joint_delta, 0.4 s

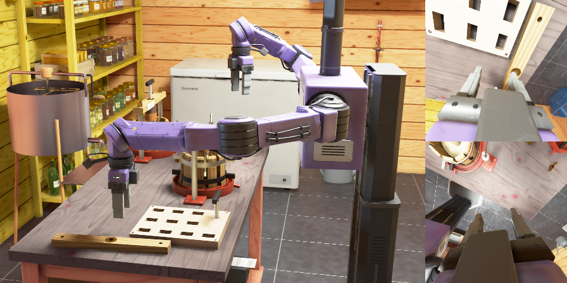R joints 138 82 75 131 -7 -143 74, 330 -300 301, 0 0 -100, 57 -82 0, 62. L joints 91 44 81 69 -57 -98 -124, 618 307 86, 3 -1 -100, -1 100 -1, 62. Torso joints 699. Base. Camera 230 1738 712, 9 -95 -28, -100 -10 0

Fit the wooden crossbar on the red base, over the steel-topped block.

R498503499502495502497500 L440487514365485527344500 T502 B500500500
